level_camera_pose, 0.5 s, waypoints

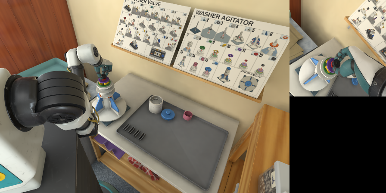R -216 539 737, -1 100 0, 31 0 95, 23, tips 16 29 123, 25 67 125, 6 67 125, -10 42 57, -22 41 51. Base. Camera 820, 2 68 73, 100 -3 0
R446635434499600500531500595023t500500500i500500500m500500500r500500500l500500500 B500500500

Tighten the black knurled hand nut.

R446635435500600500582500557008t502525491i497486496m500487495r499501500
